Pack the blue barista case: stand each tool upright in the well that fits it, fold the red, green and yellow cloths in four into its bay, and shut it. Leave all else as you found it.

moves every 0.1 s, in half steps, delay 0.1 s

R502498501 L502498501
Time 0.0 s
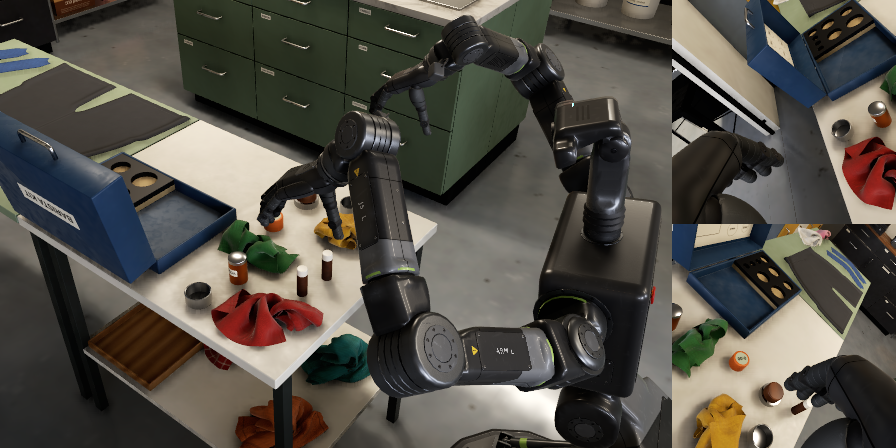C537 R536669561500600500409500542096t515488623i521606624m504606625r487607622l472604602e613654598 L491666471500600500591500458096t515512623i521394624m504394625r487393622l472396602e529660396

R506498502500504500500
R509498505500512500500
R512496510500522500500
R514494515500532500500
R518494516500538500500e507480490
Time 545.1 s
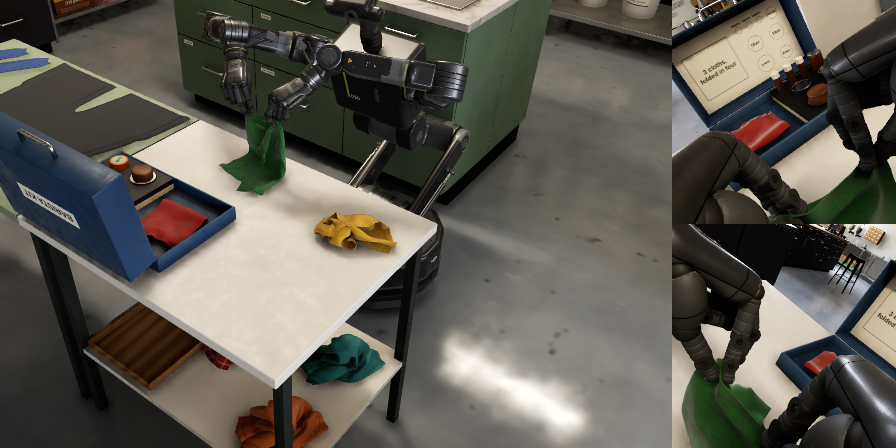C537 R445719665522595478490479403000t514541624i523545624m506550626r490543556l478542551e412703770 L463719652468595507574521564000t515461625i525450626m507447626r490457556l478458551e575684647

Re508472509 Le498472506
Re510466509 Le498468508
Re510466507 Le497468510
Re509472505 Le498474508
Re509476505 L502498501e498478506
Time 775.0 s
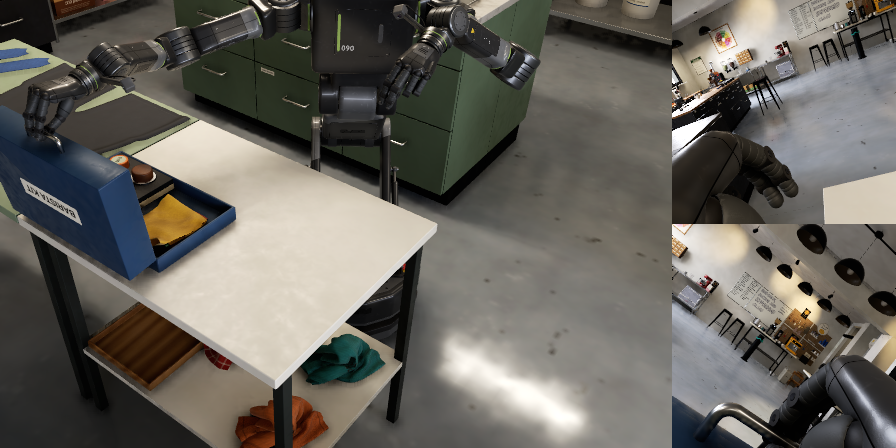C537 R351678556462575447456434439000t515538624i523550625m506549623r490542556l478542551e401678670 L531663575458586472529542586032t515477624i524430625m506430626r490460566l479461559e616673647

R537478550
R539482553502500499500
R541484553
R542486556502500499500
R542490556
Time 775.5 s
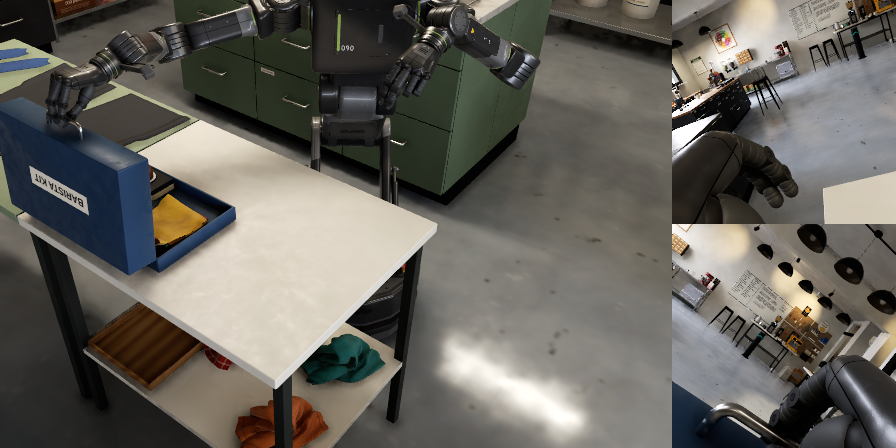C537 R360676568462576448455435438000t515538624i523549625m506549623r490542556l478542551e394680683 L531663575458586472529542586032t515477624i524430625m506430626r490460566l479461559e616673647

R542494556503498497500
R540496555m499498499r500501499
R540498555503500497500
R541502553
R539504553502500499500t501518493
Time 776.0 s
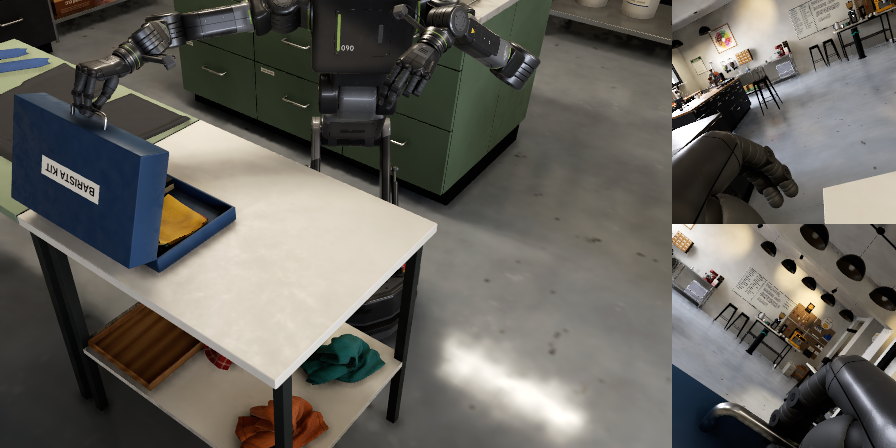C537 R369677581463578449454437437000t515538624i523549624m505549623r490543556l478542551e388677697 L531663575458586472529542586032t515477624i524430625m506430626r490460566l479461559e616673647

R539508553
R539510553502500499500
R539512553
R539516553504500499500
R537518550
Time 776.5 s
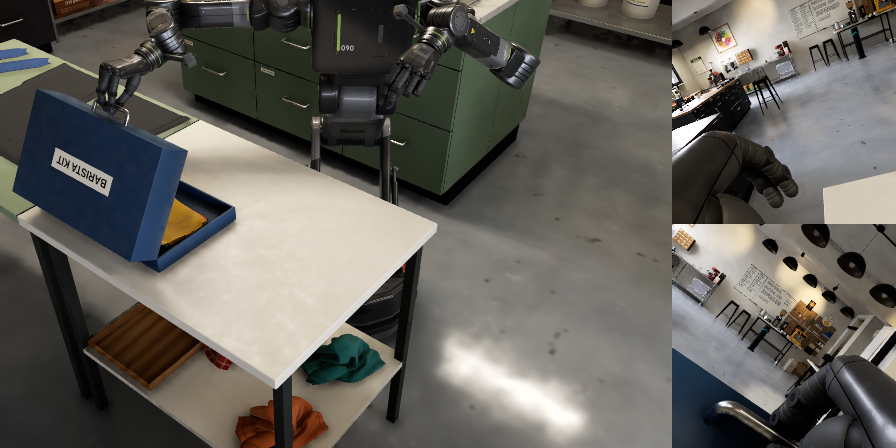C537 R378682593464579450454438436000t514539624i523549625m505549623r490543555l478542551e385670709 L531663575458586472529542586032t515477624i524430625m506430626r490460566l479461559e616673647

R537522550503500497500
R536524548
R534526547502500499500
R535530545504500499500
R533532545
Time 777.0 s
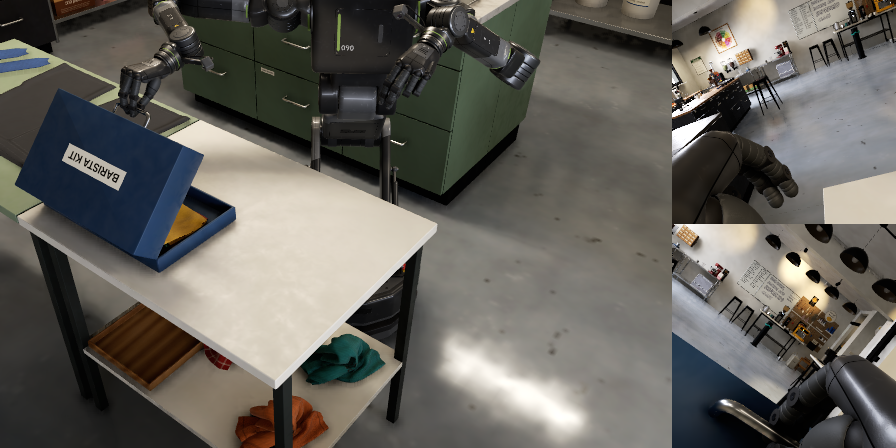C537 R386690605465580451453440435000t514540623i523550625m505550623r490543555l478542551e385663718 L531663575458586472529542586032t515477624i524430625m506430626r490460566l479461559e616673647

R531536542
R529538542502500499500i498491497m500496499
R530540540t501516494m500495498
R528542539504500499500i498490496m500495497
R527546537m500495497
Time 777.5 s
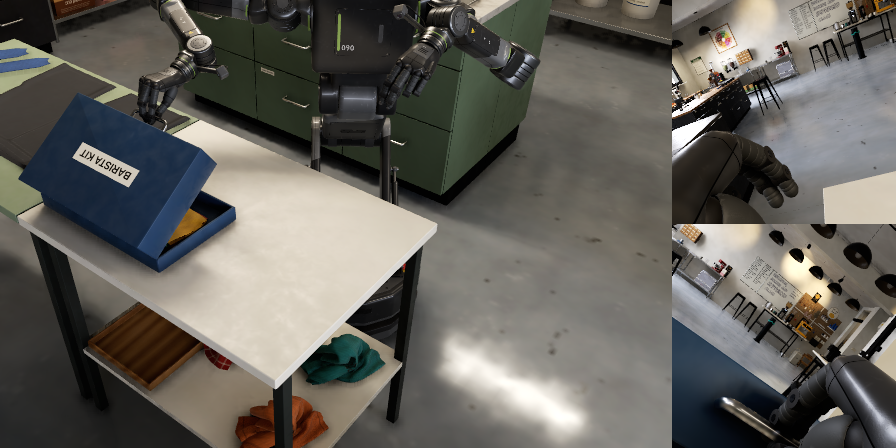C537 R393701614466581452452441435000t514540623i524551626m506549623r490543555l478542551e385658722 L531663575458586472529542586032t515477624i524430625m506430626r490460566l479461559e616673647

R525548534503500497500
R524548532
R524552532504500499500
R523554529
R519554526504500499500
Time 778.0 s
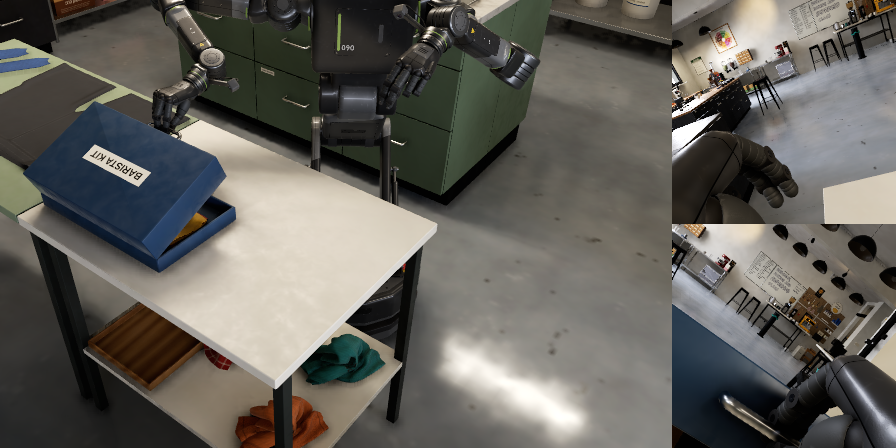C537 R398714622467582453452443434000t515541623i525550625m506548623r490543555l478542551e385658722 L531663575458586472529542586032t515477624i524430625m506430626r490460566l479461559e616673647

R518550524
R515548521
R512542516
R510538515504500499500
R509530513
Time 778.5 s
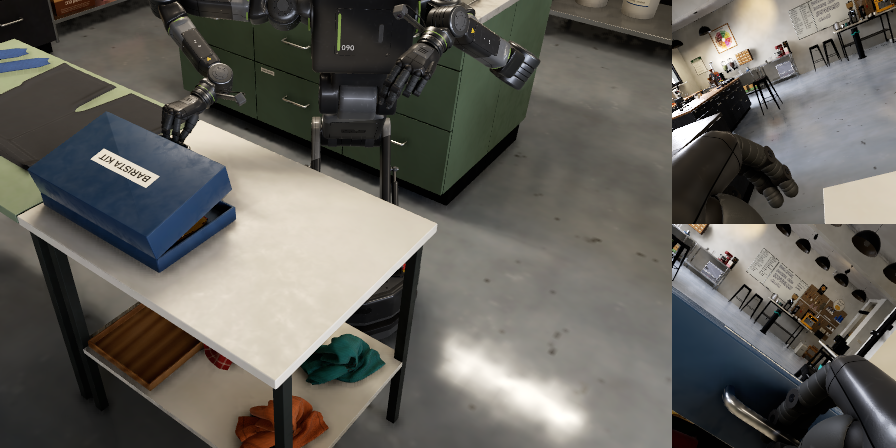C537 R401726626467583454451444433000t515541623i525549625m506548623r490543555l478542551e385662719 L531663575458586472529542586032t515477624i524430625m506430626r490460566l479461559e615673647

R507522510
R506512508
hold
hold
hold
R503506505t501516494i496490496
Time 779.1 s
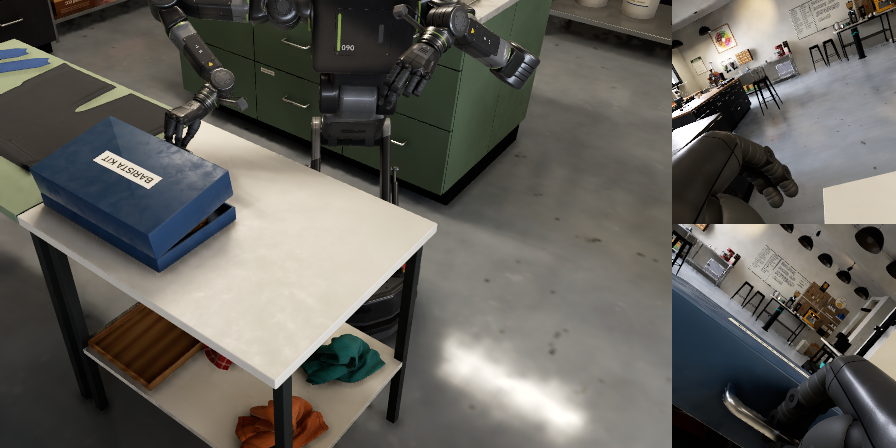C537 R402729627468583455451445433000t515541623i525549625m506548623r490543555l478542551e385664718 L531663575458586472529542586032t515477624i524430625m506430626r490460566l479461559e615673647

R505512506
R506520508
R506526508
R504528507
R504524507
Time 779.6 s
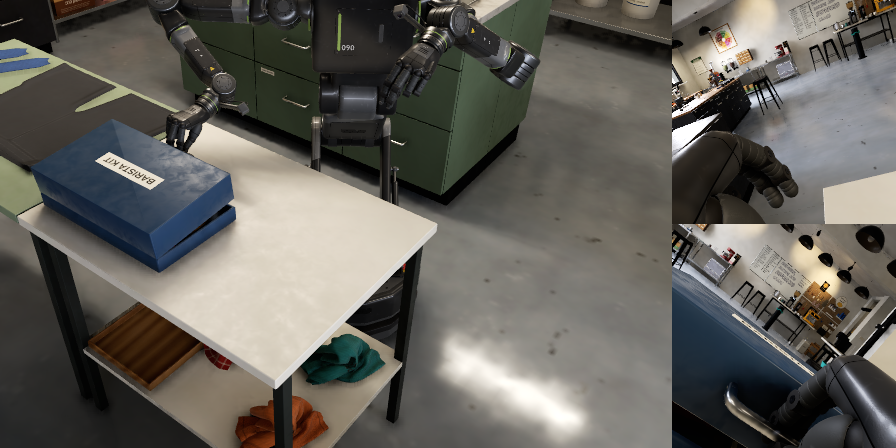C537 R402734627468583455451445433000t514541624i524549625m506548623r490543555l478542551e385666716 L531663575458586472529542586032t515477624i524430625m506430626r490460566l479461559e615673647

R504522507
R503520505
R503518505
R503514505
R503512505502500499500t502517493i497490496m499495498
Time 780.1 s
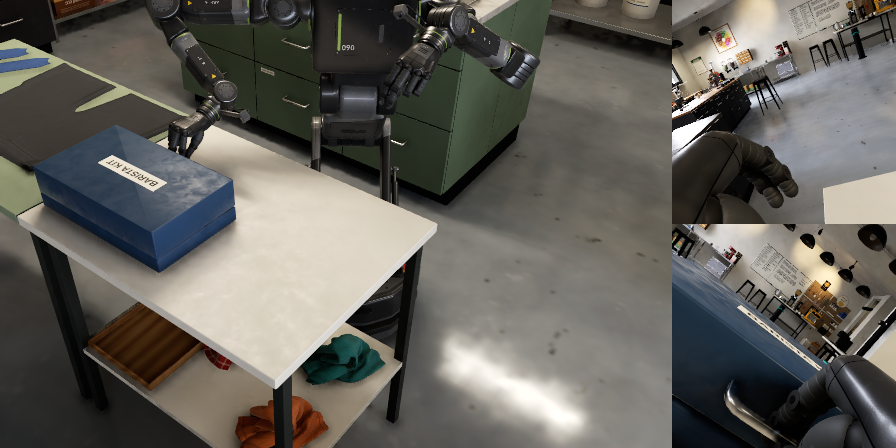C537 R403739628468583455451445432000t514541624i524549625m506548623r490543555l478542551e385670715 L531663575458586472529542586032t515477624i524430625m506430626r490460566l479461559e615673647

R503508503
hold
R503504503500498500500t501514494i496488494
hold
R503502505t503516493i497489495
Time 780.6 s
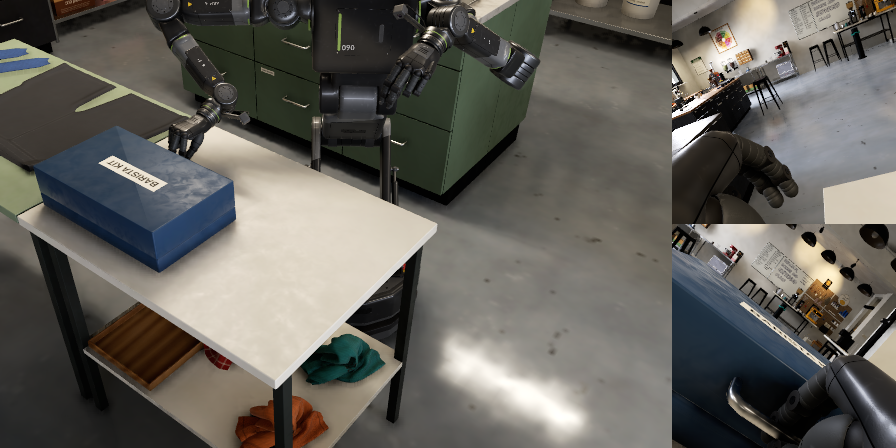C537 R403741628469584456451446432000t514543623i523549625m505548623r490543555l478542551e385670714 L531663575458586472529542586032t515477624i524430625m506430626r490460566l479461559e615673647

Ri497490496
R503504505t501508497i498495498m500497498
Rt499499500i499499500m500499500
R505504506t499498500i500500499m500501500
Rt499498500i499500499m500502500
R506500508t500498500i499500499m500503500
